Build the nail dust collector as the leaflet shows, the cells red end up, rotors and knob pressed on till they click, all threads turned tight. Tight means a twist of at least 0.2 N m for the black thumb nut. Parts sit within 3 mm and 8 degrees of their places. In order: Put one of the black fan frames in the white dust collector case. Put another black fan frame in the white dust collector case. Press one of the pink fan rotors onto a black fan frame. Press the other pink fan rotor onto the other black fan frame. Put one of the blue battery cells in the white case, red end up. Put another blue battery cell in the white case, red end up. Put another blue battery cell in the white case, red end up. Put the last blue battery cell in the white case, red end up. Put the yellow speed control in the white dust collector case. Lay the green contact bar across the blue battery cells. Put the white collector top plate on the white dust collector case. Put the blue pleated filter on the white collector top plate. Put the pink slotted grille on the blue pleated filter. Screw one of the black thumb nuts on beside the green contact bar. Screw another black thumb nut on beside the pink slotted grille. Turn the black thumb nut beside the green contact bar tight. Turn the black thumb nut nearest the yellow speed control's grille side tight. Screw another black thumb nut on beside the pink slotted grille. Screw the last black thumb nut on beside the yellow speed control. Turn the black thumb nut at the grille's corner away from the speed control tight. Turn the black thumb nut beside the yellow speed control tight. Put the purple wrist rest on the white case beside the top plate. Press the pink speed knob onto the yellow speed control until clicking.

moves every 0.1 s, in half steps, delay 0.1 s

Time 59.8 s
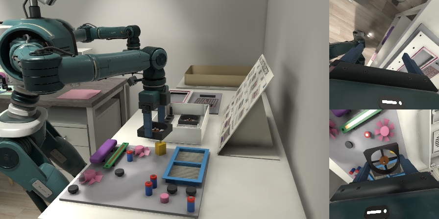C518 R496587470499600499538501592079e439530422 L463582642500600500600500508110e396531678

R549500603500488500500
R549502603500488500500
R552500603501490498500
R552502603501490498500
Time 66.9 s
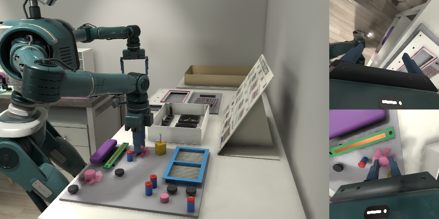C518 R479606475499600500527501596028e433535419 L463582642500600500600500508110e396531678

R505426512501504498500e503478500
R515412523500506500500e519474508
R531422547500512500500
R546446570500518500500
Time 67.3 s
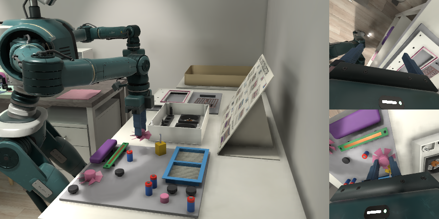C518 R483590480500600500532500595028e437531421 L463582642500600500600500508110e396531678

R556472586500522500500
R562490591500524500500
R564500592500524500500
R562504591500524500500
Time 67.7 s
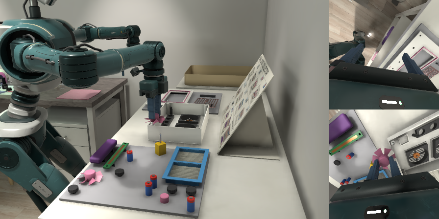C518 R495586499499600499548501588028e455531436 L463582642500600500600500508110e396531678

R562506591501524498500e563498584
R561506592501526498500
R561506592501526498500
R564506592501524498500
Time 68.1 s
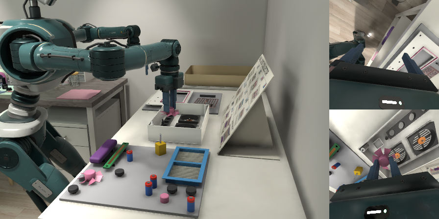C518 R508587518499600499563501578028e468531455 L463582642500600500600500508110e396531678

R564508592500524497500
R561514590500524497500
R559532583501522498500
R552546572501520498500
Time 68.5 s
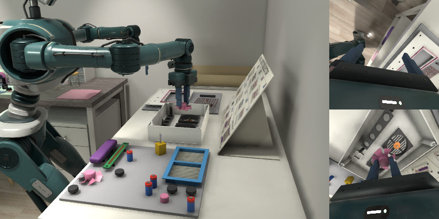C518 R521590536499600499575501566028e474532478 L463582642500600500600500508110e396531678

R534554547500514500500
R517548520500506497500
R506530502
R503512500
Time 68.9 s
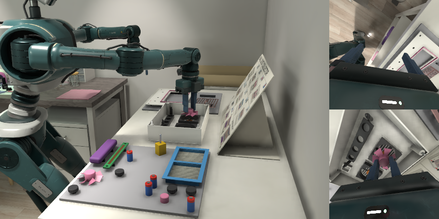C518 R525599542500600499579501561028e475537488 L463582642500600500600500508110e396531678

R501502498500500500500
hold
R500502500
R500510500
R500520500
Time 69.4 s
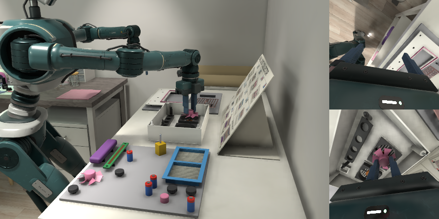C518 R526600542500600499579501561028e475537488 L463582642500600500600500508110e396531678

R500520500
R500512500
R500508500
R500506500
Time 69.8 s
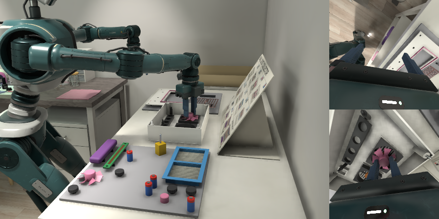C518 R526603542500600499579501561028e475539489 L463582642500600500600500508110e396531678

R500504500
hold
hold
hold
R500512500
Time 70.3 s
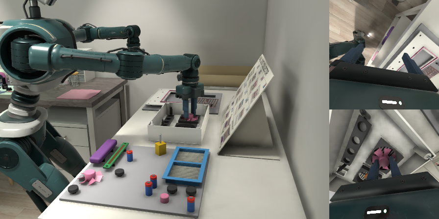C518 R526604542500600499579501561028e475539489 L463582642500600500600500508110e396531678

R500522500
R500528500
R500534500
R500526500
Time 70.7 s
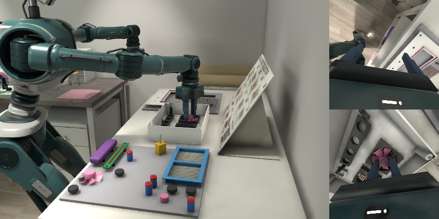C518 R526605542500600499579500561028e474540489 L463581642500600500600500508110e396531678

R500514500
R500502500
R500494500
R500492500
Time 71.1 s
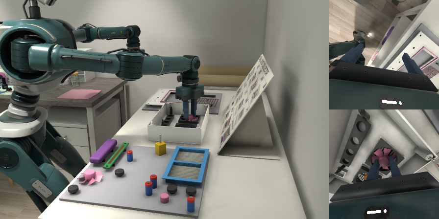C518 R526605542500600499579501561028e474540489 L463582642500600500600500508110e396531678

hold
hold
hold
R500504500
R500508500500500500510
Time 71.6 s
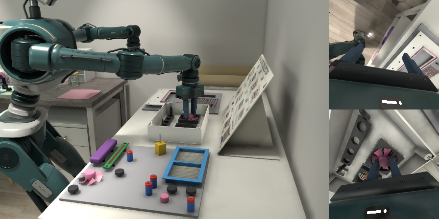C518 R526605543500600499579501561028e474539489 L463582642500600500600500508110e396531678

R500506500500500500508
R500502500
hold
R501496498
R500478500
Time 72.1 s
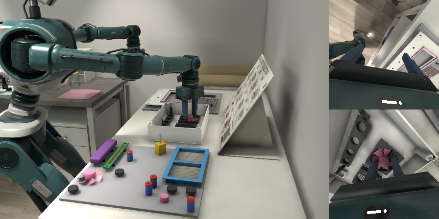C518 R526605542500600499579501561036e474540489 L463582642500600500600500508110e396531678

R497458495
R477446471500502500500
R458450441
R443466419500504500500
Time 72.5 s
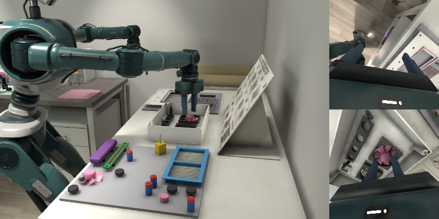C518 R523597539500600499579500561036e474535479 L463582642500600500600500508110e396531678

R436484411
R433498408499504502500
R432502407499506502500
R432502407500506503500
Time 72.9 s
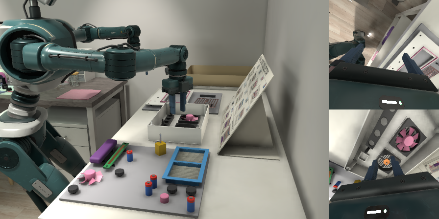C518 R510594521500600500581500559036e468534455 L463582642500600500600500508110e396531678

R433502405500504503500
R433502405499504502500
R432502407499504502500
R432502407499504502500
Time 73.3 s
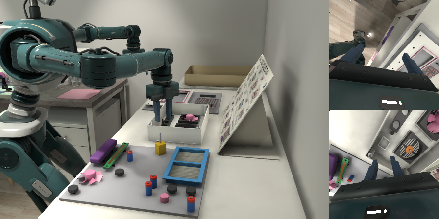C518 R495593501500600500583500556036e455533435 L463582642500600500600500508110e396531678

R432502407499506502500
R432502407
R432502407499504502500
R433502408499504502500
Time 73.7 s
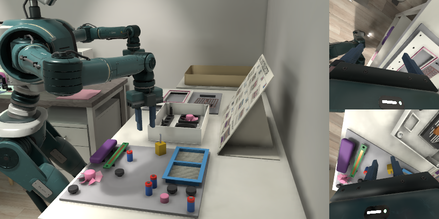C518 R481593482500600500585500553036e435533420 L463582642500600500600500508110e396531678

R433502408500506500500
R433500408
R432500407499504502500
R433502408500504503500
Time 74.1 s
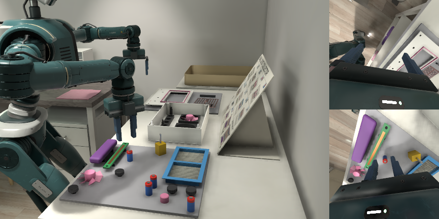C518 R467593463500600500586500551036e410530411 L463582642500600500600500508110e396531678

R433504408500504503500e376492490
R434510411499504502500e381496502 Le500494500
R438518418500504500500
R456528437500504500500
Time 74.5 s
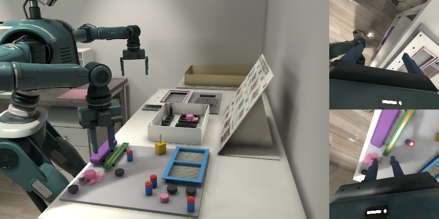C518 R453595445499600500588501548036e385528411 L463582642500600500600500508110e396530678

R474532463
R490522484
hold
hold
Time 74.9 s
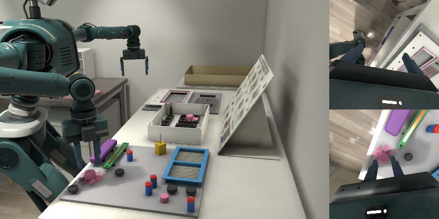C518 R448600437499600500588501547036e380527412 L463582642500600500600500508110e396530678

hold
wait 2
R500500503
hold
hold
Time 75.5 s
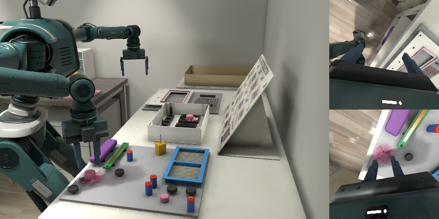C518 R448600438499600500588501547036e380527412 L463582642500600500600500508110e396530678

hold
R500516500
R500530500
R500534500
R500528500
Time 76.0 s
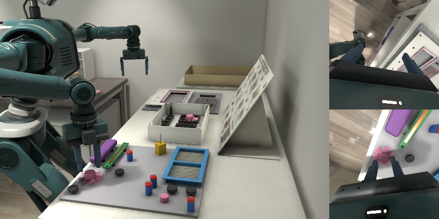C518 R448604438499600500588501547036e382527412 L463582642500600500600500508110e396530678

R500518500
hold
R500500500
R500500500500500500464
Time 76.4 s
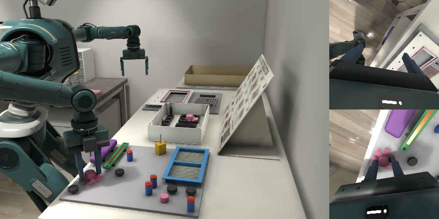C518 R448607438499600500588501547036e383527411 L463582642500600500600500508110e396530678

hold
hold
hold
hold
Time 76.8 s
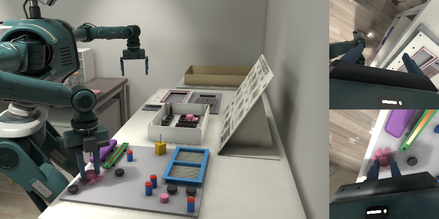C518 R448607438499600500588501547028e383527411 L463582642500600500600500508110e396530678

hold
R500478500
R500452503e485504503
R508422512e487512503
R519410524
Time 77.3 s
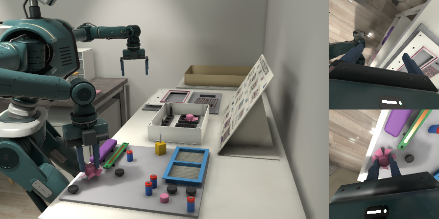C518 R449598439500600500588500547028e381528412 L463582642500600500600500508110e396530678

R540422546
R559444567
R571472580
R576488584
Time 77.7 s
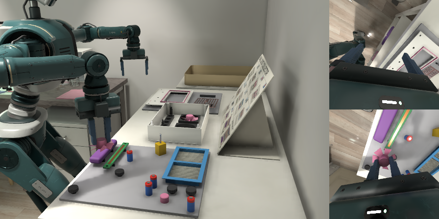C518 R460585451499600499588501547028e398529410 L463582642500600500600500508110e396530678

R575498585
R576500587
R576502587e622504534
R576502587e615500543
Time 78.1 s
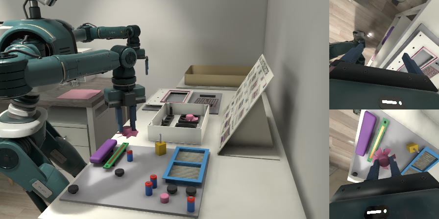C518 R476586469499600499589501547028e425531415 L463582642500600500600500508110e396530678

R576500584e607500553
R575502585e602502562
R576502587e596504569
R575500585e586500572
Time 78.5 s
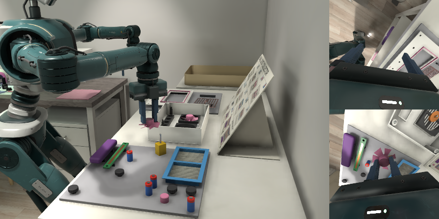C518 R492586487499600499589501547028e447531428 L463582642500600500600500508110e396530678

R576500584
R576502584
R575506585
R574514583
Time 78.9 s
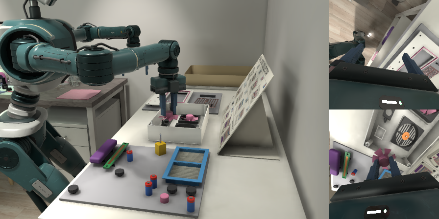C518 R508587504499600499589501546028e462532445 L463582642500600500600500508110e396530678

R566534573
R557554560
R535560537
R514554512501502498500
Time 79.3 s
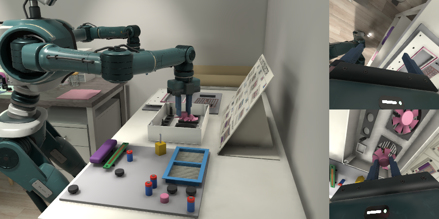C518 R519596517499600499589501547028e470536461 L463582642500600500600500508110e396530678

R504532498
R500512497
hold
hold
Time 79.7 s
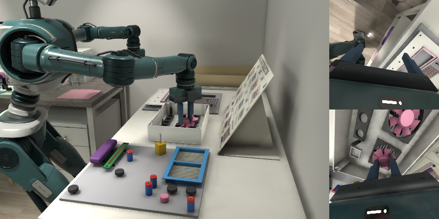C518 R519600517500600500589500546028e470538461 L463582642500600500600500508110e396530678

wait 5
R500510500
R500518500500498500500
R500518500
R500512500
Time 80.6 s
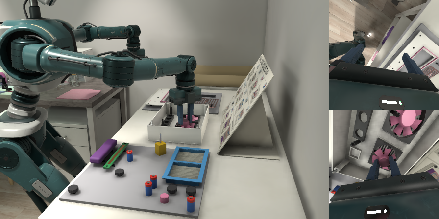C518 R519602517499600500588501547028e470539461 L463582642500600500600500508110e396530678

R500508500
R500508500
hold
hold
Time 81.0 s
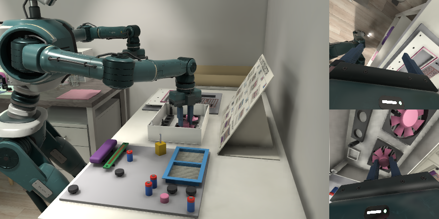C518 R519604517500600500588500547028e470540462 L463582642500600500600500508110e396530678

hold
R500510500
R500522500
R500528500
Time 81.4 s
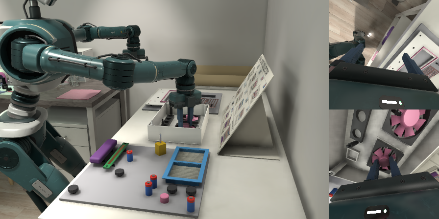C518 R519605517500600500589500547028e470540462 L463582642500600500600500508110e396530678

R500532497
R500524497
R500512497
R500502497
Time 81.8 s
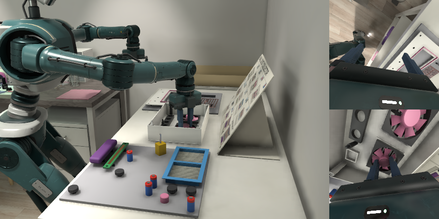C518 R519605517500600500589500546028e470540462 L463582642500600500600500508110e396530678

R500492497
hold
hold
R498496499
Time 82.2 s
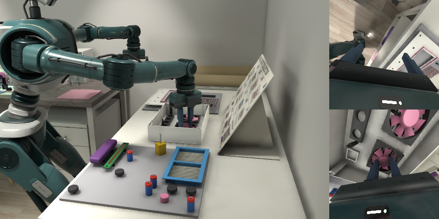C518 R519605517500600500589500547028e470540461 L463582642500600500600500508110e396530678

hold
R500498497
R500504497
R501508498497500500510
R500506497497500500508
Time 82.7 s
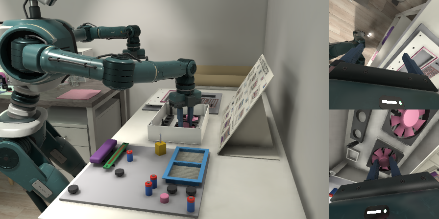C518 R519605517500600500589500546029e470540462 L463582642500600500600500508110e396530678

R500502500500500500500
hold
R499498502
R499478502
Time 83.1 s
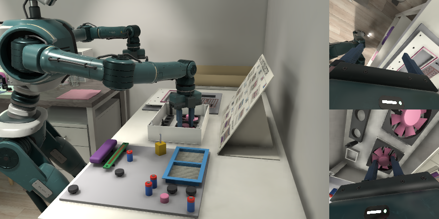C518 R519605517500600500589500546036e470540462 L463582642500600500600500508110e396530678

R495456496500502500500
R481438476500510500500
R462436455500518500500
R444458433500528500500
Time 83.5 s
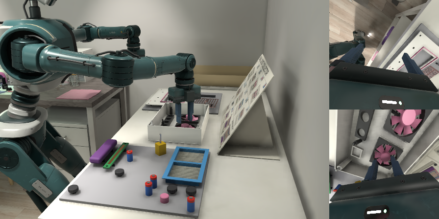C518 R517596514500600500591500542036e468535455 L463582642500600500600500508110e396530678

R432486420500534500493
R428504414499536502500
R428512414499536502500
R428516414500536500500
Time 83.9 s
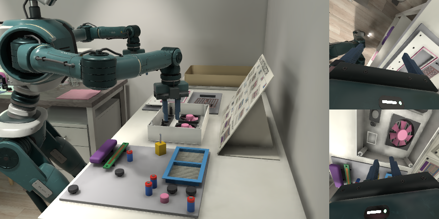C518 R503593498500600499598500520029e455535436 L463582642500600500600500508110e396530678

R427516413502536501500e416492420
R427514413500536503500
R428512414499536502500
R428514414499536502500
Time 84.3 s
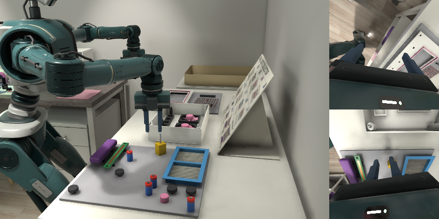C518 R487595480500600500600500494029e437534421 L463582642500600500600500508110e396530678

R431514417500534500500
R444510436500526500500
R462508455499518502500
R482504477499510502500
